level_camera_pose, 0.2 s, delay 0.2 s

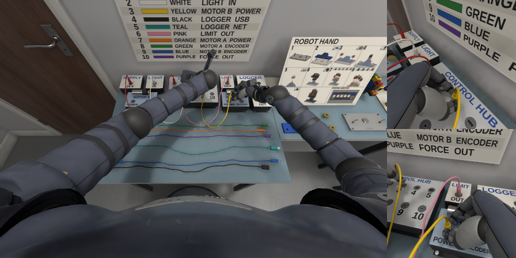R 178 592 469, -57 82 5, 9 0 100, 1, tips 15 36 124, 16 59 126, 7 45 63, -10 43 57, -22 42 51. L -3 592 580, 19 82 54, 94 0 -34, 1, tips 15 -35 124, 16 -58 126, 7 -45 63, -10 -43 56, -22 -42 51. Base. Head 0 63. Camera 667, 0 89 45, 100 0 0
R545648367443582505509500600001t500500500i500500500m500500500r500500500l500500500 L499648395519582554594500466001t500500500i500500500m500500500r500500500l500500500 B500500500 E500500

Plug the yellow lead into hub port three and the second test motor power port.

R545649367443582505509500600000t502508498i501492498m500500499l501499501 L499649395520582554594500466000t501490497i502510497r499500500
